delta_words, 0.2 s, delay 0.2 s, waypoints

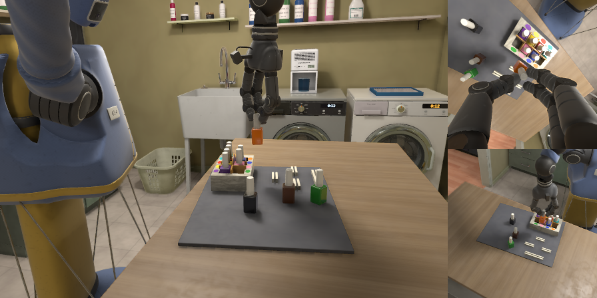R 85 159 820, -5 99 11, -42 -12 90, 6, tips 0 -14 176, 15 16 178, -15 12 176. Base. Camera 348, -1 29 96, 100 3 0

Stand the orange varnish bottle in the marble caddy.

R left 28 down 9 away 70 tipaway 1 close 6t500504498i500496498m500500500 B500501500
